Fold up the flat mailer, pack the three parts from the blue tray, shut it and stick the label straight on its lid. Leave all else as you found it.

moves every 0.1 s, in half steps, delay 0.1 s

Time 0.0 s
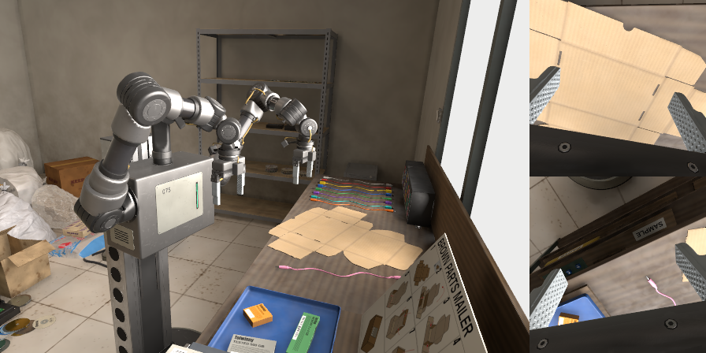C517 R477601522500600500554500584110e430521474 L544608601500600500554500584110e499530647

hold
R500498500 L500498500
R500490500e500490500 L500490500e500490500
R500480500e500480500 L500480500e500480500
R498470500e500470500 L498470500e500470500
R498462500e500464500 L498462500e500464500
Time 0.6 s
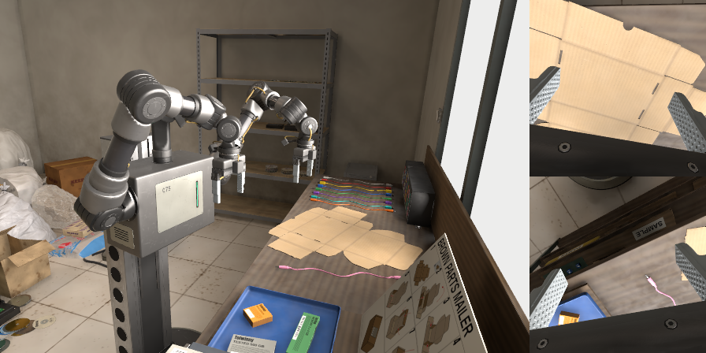C517 R477599522500600500554500584110e430519474 L544606601500600500554500584110e499528647

R500454500e498458502 L500454500e498458500
R500446500e493454503 L500446500e495452497
R500452500e496456501 L500452500e496454497
R498458500e500458500 L498456500e500458500
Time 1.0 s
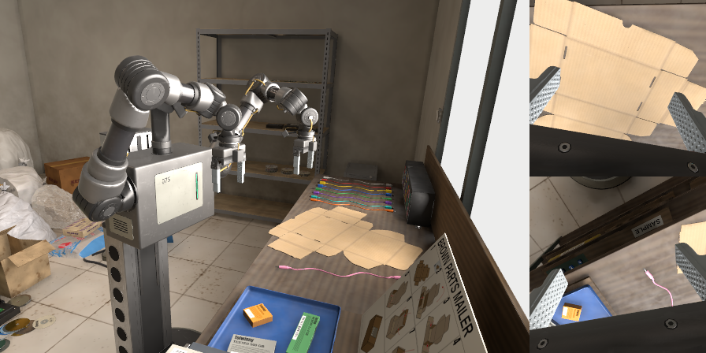C517 R477589522500600500554500584110e429510475 L544597601500600500554500584110e499520647

R500462500e502460498 L500460500e502460500
R500458500e500458500 L500458500e500458500
R500460500e500458500 L500460500e500458500
R500458500e500458500 L498458500e500458500
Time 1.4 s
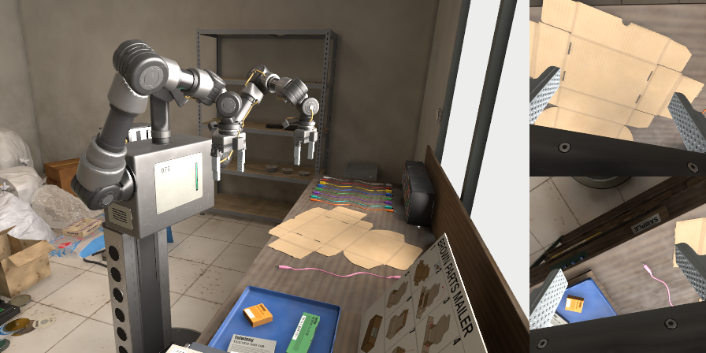C517 R477581522500600500554500584110e429501475 L544588601500600500554500584110e498511647

R500458500e500458500 L500458500e502458500
R500456500e500456500 L500456500e500456500
R500458498e500456498 L500458500e502456500
R500456498e500456498 L500456500e500456500
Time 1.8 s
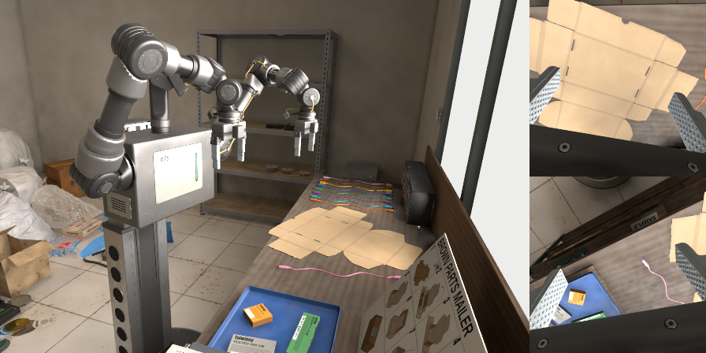C517 R477572522500600500554500584110e429492475 L544579601500600500554500584110e498502647

R498456500e500456500 L500454500e500456500
R498456500e500456500 L498456500e500456500
R498458500e500456500 L498456500e500456500
R500458500e500458500 L500458500e500458500
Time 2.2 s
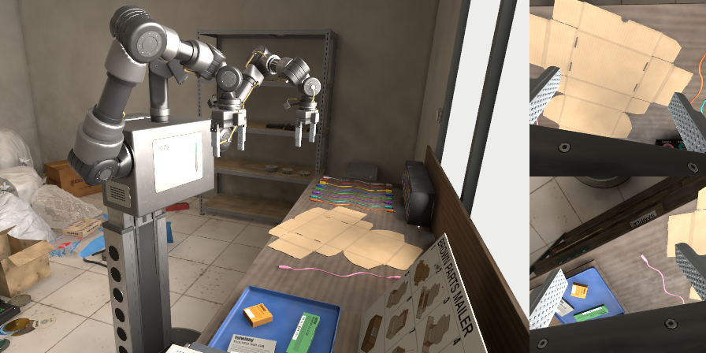C517 R477562522500600500554500584110e429483475 L544569601500600500554500584110e498493647

R500456500e500458500 L500456500e500458500
R500458500e500458500 L500458498e500458500
R500458500e502458500 L500458498e502458500
R500458500e502458500 L500458500e502458500
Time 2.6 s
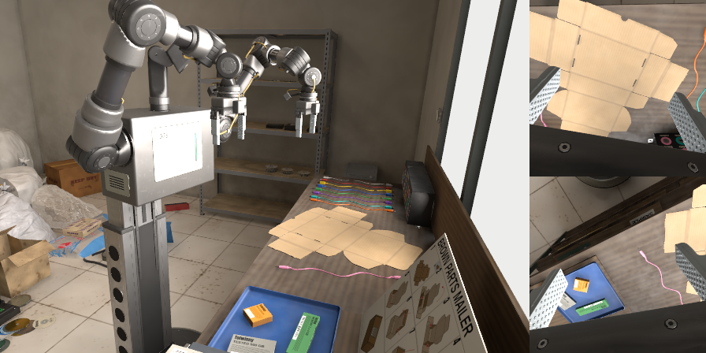C517 R477553522500600500554500584110e429474475 L544561601500600500554500584110e498484647

R500456500e500458500 L500458500e500456500
R500458500e500458500 L500458500e500456500
R498458500e500456500 L498458500e500458500
R498462500e502458498 L498460500e502460502
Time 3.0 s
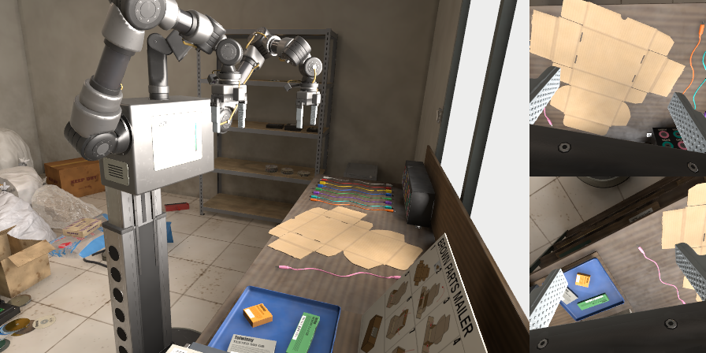C517 R477545522500600500554500584110e429465475 L544552601500600500554500584110e499475647

R500468500e507462497 L500468500e505462503
R500478500e507472497 L500478500e505472503
R500490500 L500490500
hold
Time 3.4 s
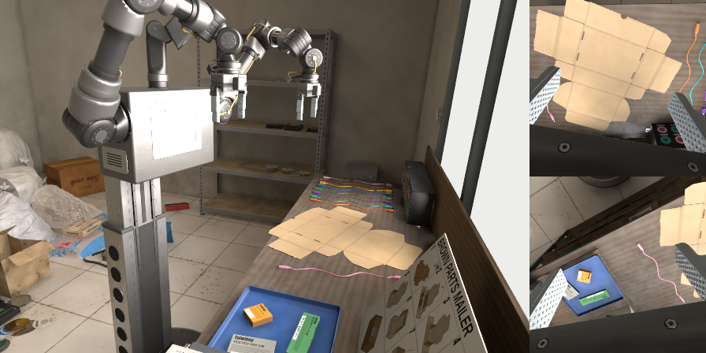C517 R477538522500600500554500584110e430458474 L544545601500600500554500584110e499467647

hold
hold
hold
hold
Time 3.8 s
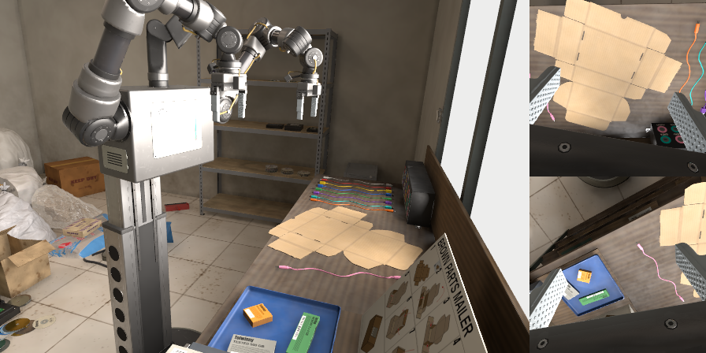C517 R477538522500600500554500584110e430458474 L544545601500600500554500584110e499467647

L502500500500502500500
L504504503498504500500
L505508507494508499500
L508512510490514498500
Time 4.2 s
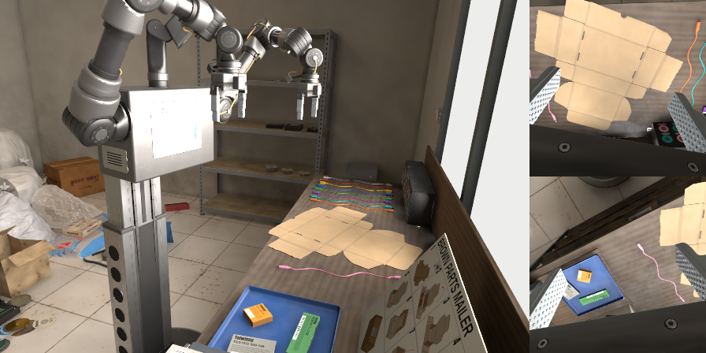C517 R477538522500600500554500584110e430457474 L544545602500600499556501583110e499467648

L512516513488518498500e500520533
L513522515486522497500e499526536
L516528513483528494500e499536547
L518534512479532494500e501546553
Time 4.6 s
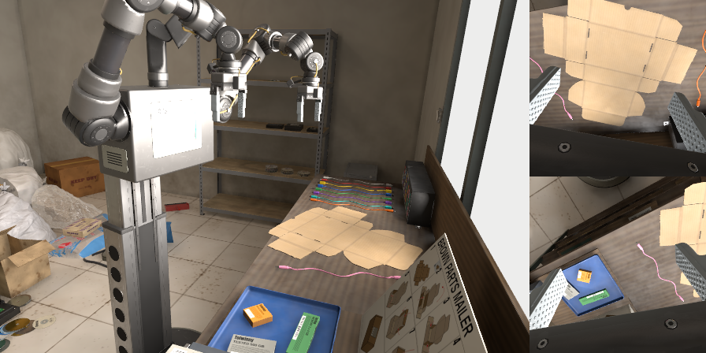C517 R477538522500600500554500584110e430457474 L547549604501599490567507574110e500472655

L520540510477536491500e503552556
L521546508476540487500e503562558
L520552500473544482500e505572558
L520558492471546480500e509582557
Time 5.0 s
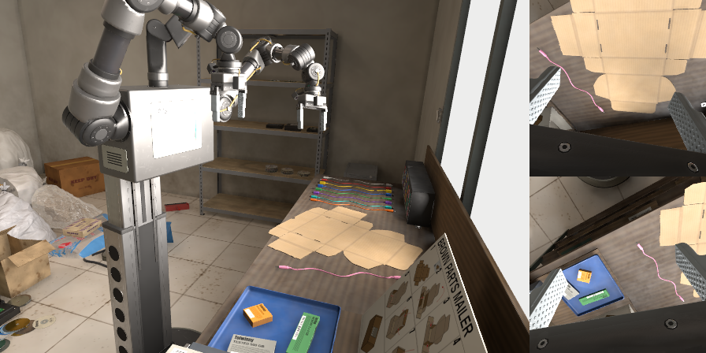C517 R477538522500600500554500584110e430457474 L551558606503596472585512551110e500483666

L520562482470548478500e512588551
L518566471469550473500
L517568457468552467500
L514570442467554463500
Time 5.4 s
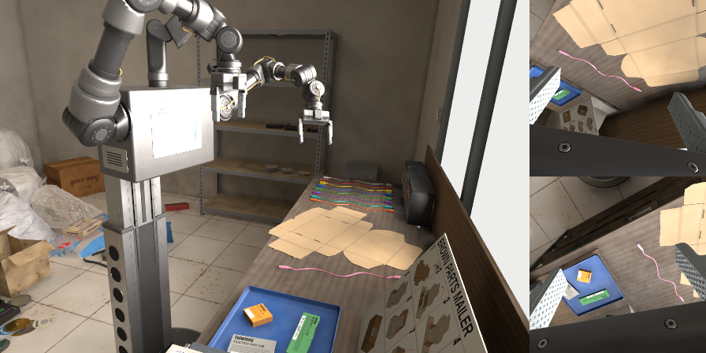C517 R477538522500600500554500584110e430457474 L555572602505586450599504516110e503501677

L510572429467550463500e531626520
L508574422468540469500e535634507
L506576418471528484500e543632488
R500500498 L503580415477518502500e551626470
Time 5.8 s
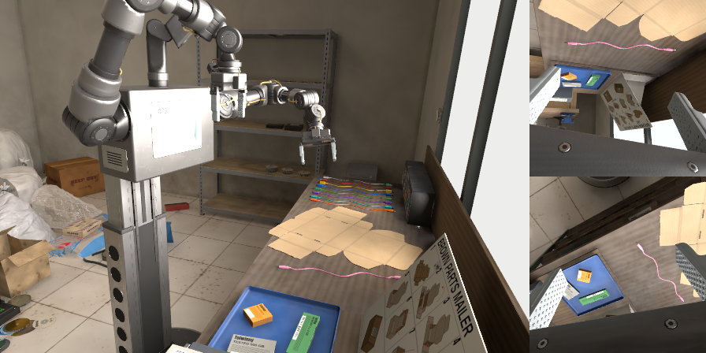C517 R477538522500600500554500584110e430457474 L557587587503571429597480485110e509527681

L492582407485512515500e559618449
L483576391490514518500e565606430
L474570378494520519500e573586411
L465558370499526516500e577568393
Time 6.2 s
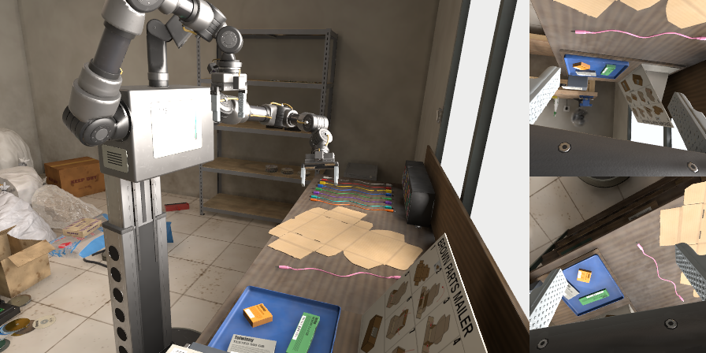C517 R477538522500600500554500584110e430457474 L555604566488562422596488476110e521553671

L457548369504530511500e575548381
L451540370507532506500e573528372
L450530376512534500500e569508363
L452524386518536493500e561486359
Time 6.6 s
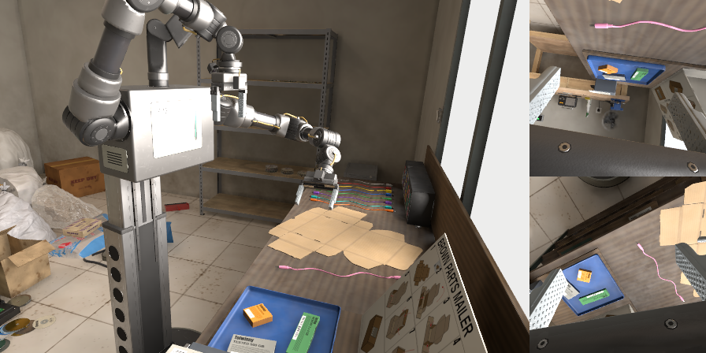C517 R477538522500600500554500584110e430457474 L546614539467562429589496455110e537564647

L455516399519536487500e553466360
L462512415522534484500e542450364
L471508431524532480500e531440366
L482504445527530477500e520430369
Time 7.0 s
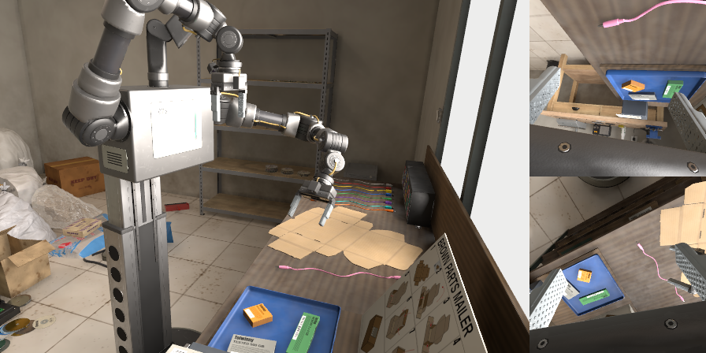C517 R477538522500600500554500584110e430457474 L537617519457574449574496433110e548558617

L496498458528526473500e510420380
L508494471528522471500e499422392
L518490481527518469500e493422405
Re500496498 L527484487524514470500e485424415
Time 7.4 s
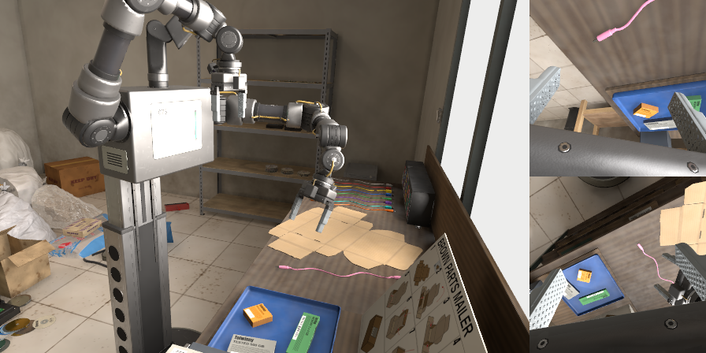C517 R477538522500600500554500584110e430458474 L537617511466590472560498420110e550543592

L534480493524512470500e479428422
L537478497522510472500e475432432
L537470497518506473500e475436444
L535472501515504476500e477450454
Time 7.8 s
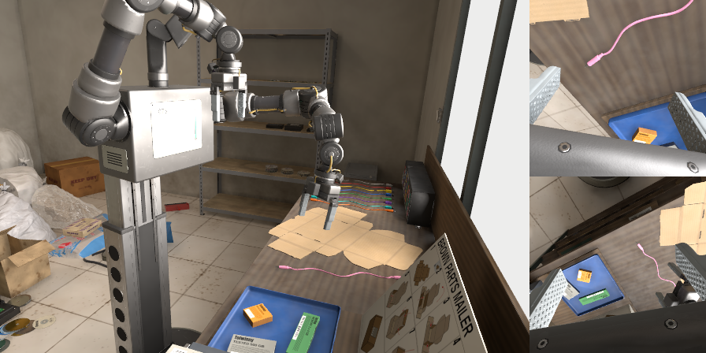C517 R477538522500600500554500584110e430457474 L545613509484598490553500415110e546527576

L528474502514504480500e479462463
L526476501511502484500e481468472
L518484502507502487500e486476479
L512490500504500493500
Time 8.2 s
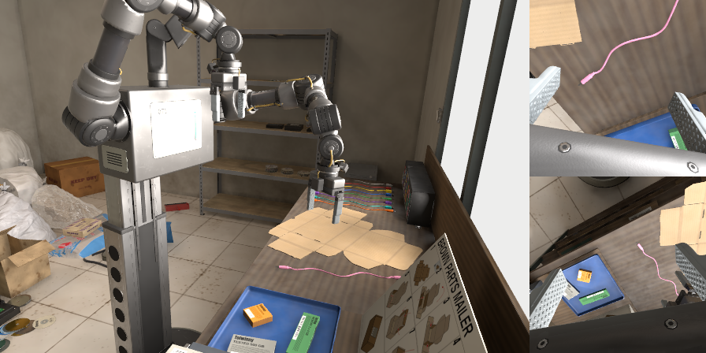C517 R477538522500600500554500584110e430457474 L550607509497600499551500414110e542519568

L504494501503500496500
hold
hold
hold
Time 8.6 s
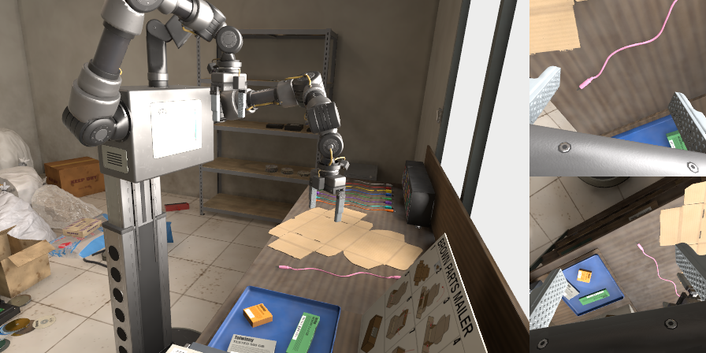C517 R477538522500600500554500584110e430457474 L551606510500600500551500414110e540516566

B500500501
B500500505
B500500511
B500500518
B500500525
